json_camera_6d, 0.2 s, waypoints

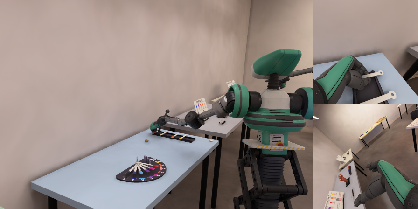R 851 -165 1980, -41 15 90, 91 8 40, 96, tips 15 -12 123, 21 106 124, 4 106 125, -13 107 122, -28 104 102. L 6 215 2202, 20 70 69, 89 17 -42, 0, tips 15 -36 125, 16 -58 126, 7 -44 70, -10 -41 62, -21 -39 57. Base. Camera 677, 4 -98 -20
{"right": {"position": [0.851, -0.165, 1.980], "rotation": [0.013, -0.986, 0.166, 0.914, 0.079, 0.399], "gripper": 0.096, "thumb": [0.015, -0.012, 0.123], "index": [0.021, 0.106, 0.124], "middle": [0.004, 0.106, 0.125], "ring": [-0.013, 0.107, 0.122], "little": [-0.028, 0.104, 0.102]}, "left": {"position": [0.006, 0.215, 2.202], "rotation": [0.413, -0.695, 0.588, 0.889, 0.169, -0.425], "gripper": 0.000, "thumb": [0.015, -0.036, 0.125], "index": [0.016, -0.058, 0.126], "middle": [0.007, -0.044, 0.070], "ring": [-0.010, -0.041, 0.062], "little": [-0.021, -0.039, 0.057]}, "base": [0.000, 0.000, 0.000]}

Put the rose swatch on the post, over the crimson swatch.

{"right": {"position": [0.851, -0.165, 1.979], "rotation": [0.013, -0.986, 0.164, 0.913, 0.078, 0.399], "gripper": 0.096, "thumb": [0.015, -0.012, 0.123], "index": [0.021, 0.106, 0.124], "middle": [0.004, 0.106, 0.125], "ring": [-0.013, 0.107, 0.122], "little": [-0.028, 0.104, 0.102]}, "left": {"position": [0.006, 0.206, 2.187], "rotation": [0.388, -0.699, 0.601, 0.905, 0.163, -0.394], "gripper": 0.000, "thumb": [0.015, -0.040, 0.124], "index": [0.017, -0.054, 0.124], "middle": [0.007, -0.044, 0.070], "ring": [-0.010, -0.041, 0.062], "little": [-0.021, -0.039, 0.057]}, "base": [0.000, 0.000, 0.000]}
